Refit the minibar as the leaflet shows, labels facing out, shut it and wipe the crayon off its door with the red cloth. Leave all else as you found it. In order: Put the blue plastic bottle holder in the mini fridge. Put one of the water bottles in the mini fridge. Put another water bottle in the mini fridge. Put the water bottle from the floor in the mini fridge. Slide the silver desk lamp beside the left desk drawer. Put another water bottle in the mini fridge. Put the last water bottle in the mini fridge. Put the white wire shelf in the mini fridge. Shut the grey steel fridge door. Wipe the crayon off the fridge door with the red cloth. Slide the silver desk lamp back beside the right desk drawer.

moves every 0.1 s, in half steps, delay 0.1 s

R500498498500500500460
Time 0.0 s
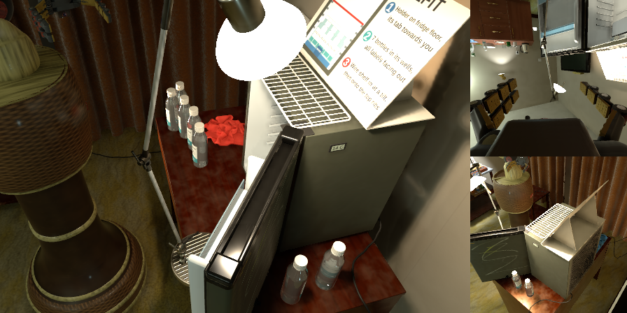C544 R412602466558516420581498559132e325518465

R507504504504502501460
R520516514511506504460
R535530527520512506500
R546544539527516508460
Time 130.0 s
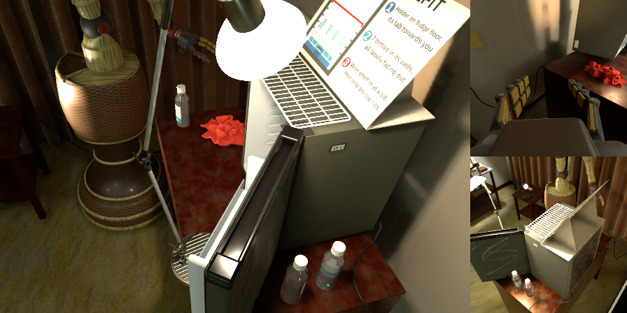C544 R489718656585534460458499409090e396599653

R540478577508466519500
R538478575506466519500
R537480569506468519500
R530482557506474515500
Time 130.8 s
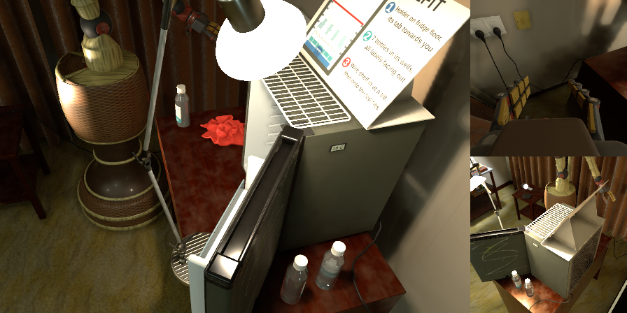C544 R501713679584553491490499400090e394591648

hold
hold
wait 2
R499498496
hold
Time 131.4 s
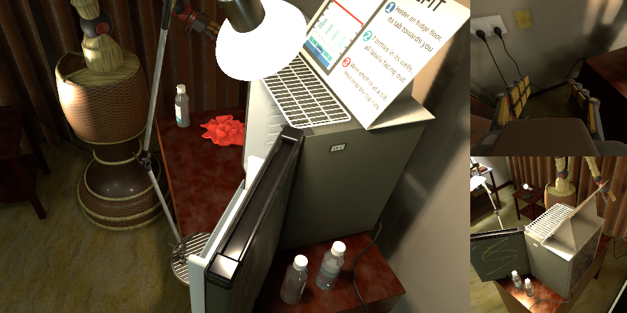C544 R502713679584553492491500400090e394591648

R497498497
hold
hold
R500494498
R500482498e505488503
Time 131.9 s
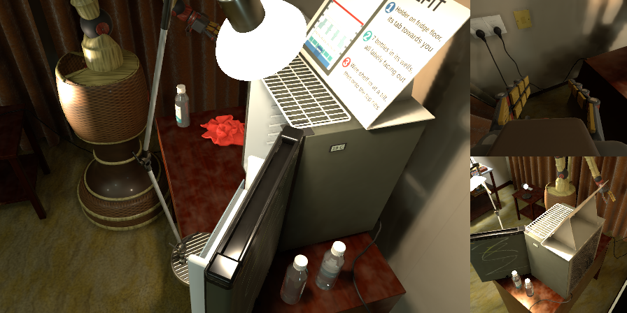C544 R501713679584553492491500400090e394591648

R500466498e505472503
R498450499e502456501
R497442497e500450500
R498440499e500448500
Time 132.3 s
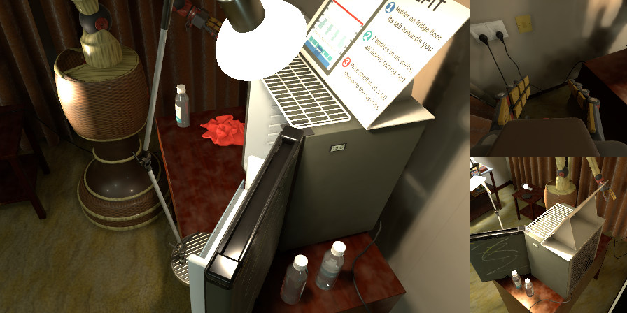C544 R501706679584553492491500400090e393586648

R500444498e502450501
R500446498e505452503
R499448496e505454503
R497452497e505456503
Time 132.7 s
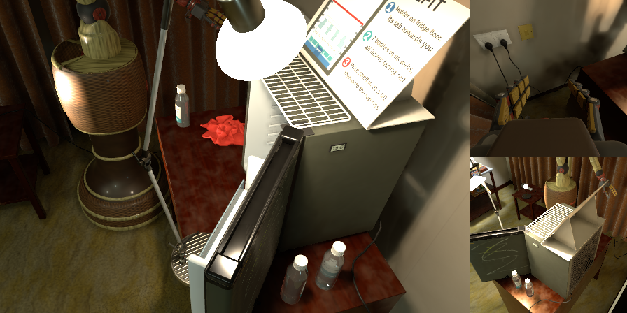C544 R502694679584553492491500400090e393573647

R497454497e505458503
R498458499e508462506
R500472498e512472507
Re511486510
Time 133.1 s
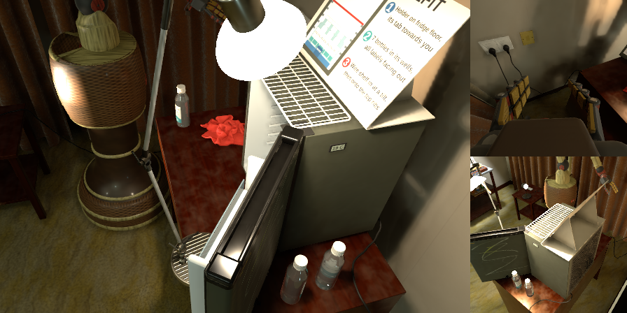C544 R501686679584553492491500400090e393564648

hold
hold
hold
hold
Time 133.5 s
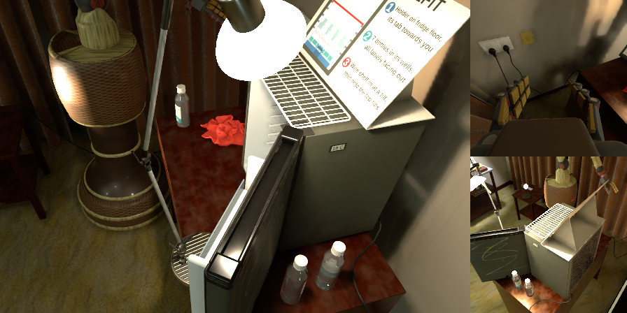C544 R502686679584553492491500400090e394564648

hold
B498497502
B494492504
R497494495 B491486507
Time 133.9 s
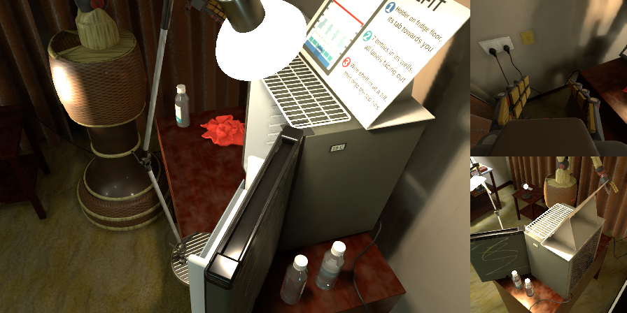C544 R501687679584553492491499400090e393564647

B487481509
B484476512
B481471514
B479467516
